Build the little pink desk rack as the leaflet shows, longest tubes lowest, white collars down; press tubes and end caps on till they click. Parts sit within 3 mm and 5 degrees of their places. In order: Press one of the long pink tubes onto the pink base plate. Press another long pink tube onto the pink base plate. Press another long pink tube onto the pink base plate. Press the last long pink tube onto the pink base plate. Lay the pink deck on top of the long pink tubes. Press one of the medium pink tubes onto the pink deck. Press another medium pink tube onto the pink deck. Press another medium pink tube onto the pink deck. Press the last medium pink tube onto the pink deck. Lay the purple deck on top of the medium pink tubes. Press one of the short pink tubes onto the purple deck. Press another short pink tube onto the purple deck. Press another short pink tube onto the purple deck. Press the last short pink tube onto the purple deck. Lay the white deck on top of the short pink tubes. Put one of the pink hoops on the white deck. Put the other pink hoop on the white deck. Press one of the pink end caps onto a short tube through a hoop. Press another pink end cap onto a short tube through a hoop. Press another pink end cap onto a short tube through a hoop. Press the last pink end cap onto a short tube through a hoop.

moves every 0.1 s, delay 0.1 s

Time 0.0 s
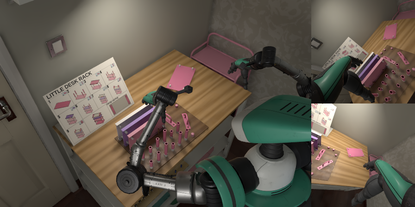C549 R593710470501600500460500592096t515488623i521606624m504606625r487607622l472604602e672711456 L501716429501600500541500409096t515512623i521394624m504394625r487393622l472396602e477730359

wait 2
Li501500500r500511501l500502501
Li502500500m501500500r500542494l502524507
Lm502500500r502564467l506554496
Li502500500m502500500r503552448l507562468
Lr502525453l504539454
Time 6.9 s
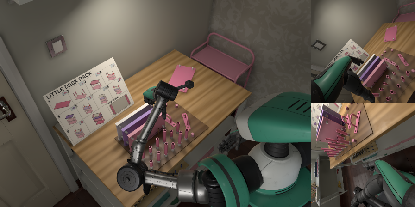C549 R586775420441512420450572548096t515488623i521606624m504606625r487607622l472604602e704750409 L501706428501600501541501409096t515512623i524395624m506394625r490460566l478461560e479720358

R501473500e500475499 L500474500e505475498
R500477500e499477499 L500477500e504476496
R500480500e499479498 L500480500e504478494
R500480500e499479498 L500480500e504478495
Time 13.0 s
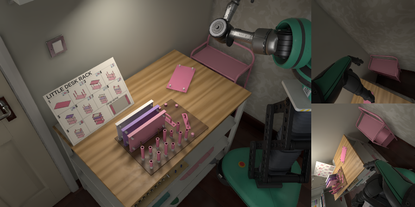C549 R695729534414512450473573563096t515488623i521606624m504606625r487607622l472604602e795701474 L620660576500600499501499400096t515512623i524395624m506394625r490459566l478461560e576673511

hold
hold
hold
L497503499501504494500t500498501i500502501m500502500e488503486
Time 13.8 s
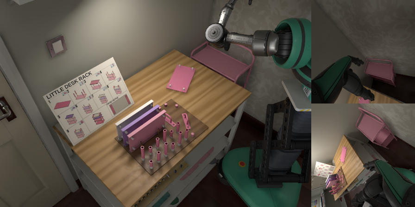C549 R694729533414512450473572564096t515488623i521606624m504606625r487607622l472604602e795701474 L615664572518598504492506400088t515503625i523402626m506399626r490460565l479461559e564677493

L478517477504501489500t500497500i500499500m500501500r501500500l501500500e486518448
L481516479503500491500t500484502i500505501m500506500r500500497l500500498e504539466
L477520476503499491500t500499499i500503500m500504500r500499500l500501500e518555473
L469525470503497490500t500504498i500501499l500500501e528560468
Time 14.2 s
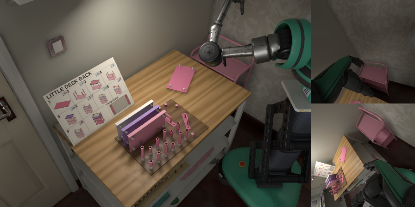C549 R694729533414513450473572564096t515488623i521606624m504606625r487607622l472604602e795701474 L607671563533594510491513401076t515495627i524405627m506403626r490460564l479461558e564691476

L463530464503496490500t500506498i500500499m500503500r500500502
L462529460502495491500t500502500i500499500m500501500
L464529459501494493500t500490501i500505501m500506500r500500499l500500499
L466529460501494494500t500499500i500501500m500502500r500500499l500500499
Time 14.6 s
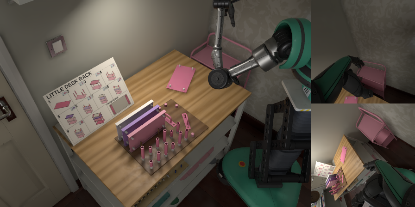C549 R694729533414513450473572564096t515488623i521606624m504606625r487607622l472604602e795701474 L593682548545587517500519402081t515501625i524405626m506406626r490460566l479461560e578711460

L467529461501494495500t500499499i500502499m500505499r499500500
L467528461500493495500t500501499i500501499m500503500r500500501
L467528460500493496500t500498500i500503500m500505500l500500501
L467528460500492497500t500496500i500505500m500504500
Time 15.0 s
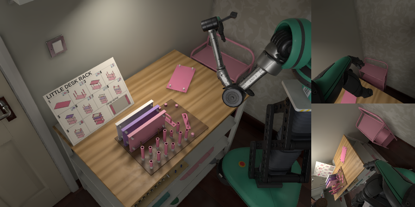C549 R694729533414512450473572564096t515488623i521606624m504606625r487607622l472604602e795701474 L579693532550583524511521403073t515498625i524408625m506412625r490460566l479461559e592719448

L468527459499492498500t500496500i500505500m500505500
L468527459499492499500i500504500m500504500
L468526459499492500500t500493500i500505500m500505500e517500476
L469527459498492500500t500496500i500505500m500504500e515498477
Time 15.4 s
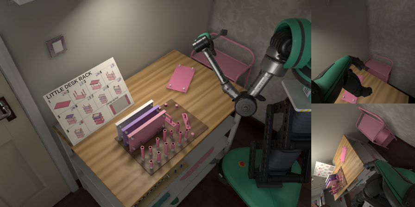C549 R694729533414512450473572564096t515488623i521606624m504606625r487607622l472604602e795701474 L566704516548582530523521405063t515493625i524414625m506417625r490460566l478461560e601721438

L469526459497492501500t500492500i500505500m500505500e512493472
L469525459497491502500t500496500i500505500m500504500e510490470
L469524458497491503500t500496500i500505500m500505500e509491475
L469524458497491504500t500496500i500505500
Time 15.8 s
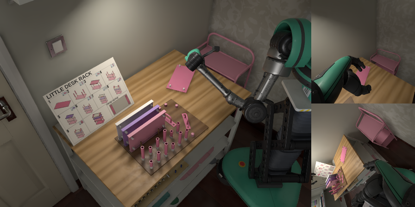C549 R694729533414513450473572564096t515488623i521606624m504606625r487607622l472604602e795701474 L553715499543584534535519408050t515486625i524420625m506423625r490460566l478461560e606718427

L470524459495490505500t500496500i500505500m500505500
L470524459494490506500t500496500i500505500
L470523459493490507500t500496500i500505500m500505500
L470522458493490508500t500495500i500505500
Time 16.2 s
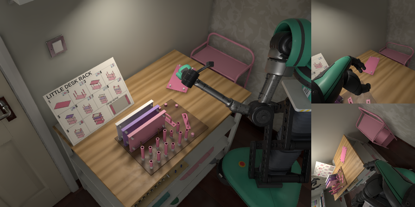C549 R694729533414512450473572564096t515488623i521606624m504606625r487607622l472604602e795701474 L540725481532589533546516413040t515482625i524426625m506428625r490460566l478461560e609716423

L471522458491490509500t500495500i500504500
L472521459490490510500t500495500
L473520461488489511500t500493498i500504499m500504499r500500499l501500499
L475519464487490512500t500498500i500501500m501501500l501500500
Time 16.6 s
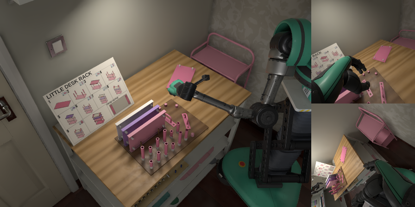C549 R694729533414513450473572564096t515488623i521606624m504606625r487607622l472604602e795701474 L528734464517595525556512418031t515477625i523431625m506431625r490460566l478461560e610714419

L477517468486491512500
L479515471487491512500
L479517470489493510500i500499500m500499500
L477522467
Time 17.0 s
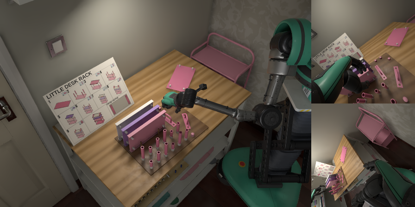C549 R694729533414512450473572564096t515488623i521606624m504606625r487607622l472604602e795701474 L518742450499600509565507424028t515475625i524432625m507432625r490460566l479461560e613713417

L481522472497499502500
L489516485
L497509497
L500504501
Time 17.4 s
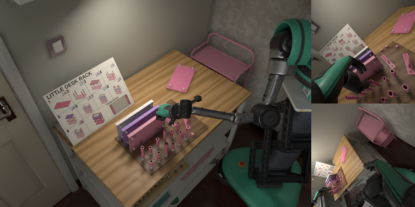C549 R694729533414513450473572564096t515488623i521606624m504606625r487607622l472604602e795701474 L511750440496600504566506425029t515475625i524431625m507431625r490460566l479461560e610712417

L501502501
hold
hold
L500500500
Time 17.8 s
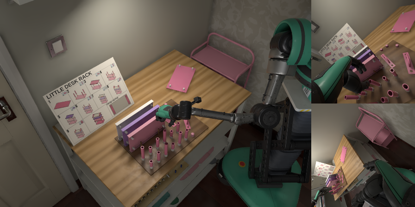C549 R694729533414512450473572564096t515488623i521606624m504606625r487607622l472604602e795701474 L512750441496600504566506425029t515475625i524431625m507431625r490460566l479461560e610712417

hold
hold
hold
hold
L498510499t500497499i500501500m500501500
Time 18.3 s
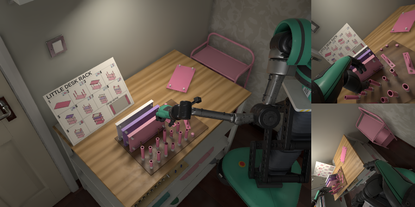C549 R694729533414512450473572564096t515488623i521606624m504606625r487607622l472604602e795701474 L512750441496600504566506425029t515475625i524431625m507431625r490460566l479461560e610713417

L497520498t500492498i500503499m500503499r500500499l500500499
L496526497t500497500i500501500m500501500r500500501l499500500
L496526497t500495500i500502500m500501500r500500499l500500499
L497528498t500503501i500498501m500499501r500500501l500500501
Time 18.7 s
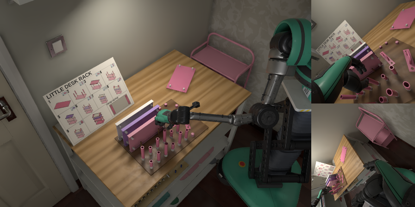C549 R694729533414513450473572564096t515488623i521606624m504606625r487607622l472604602e795701474 L510760440496600504566506425023t515471624i524433625m507433625r490460566l478461559e609714419

L499529499t500497499i500502500m500503500r500500499l501500500
L500531500t500502500i500501500m500501500r500500501
L500530500
L500520501t500503501
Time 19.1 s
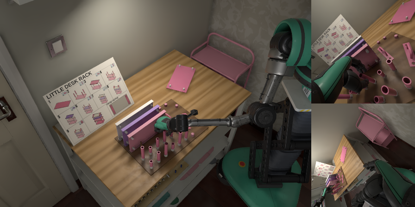C549 R694729533414512450473572564096t515488623i521606624m504606625r487607622l472604602e795701474 L510772440496600504566506425022t515471624i524434625m507434625r490460566l479461559e608716422

hold
L500500500
Lt500497500i500502500m500502500
Lt500494500i500505500m500505500
hold
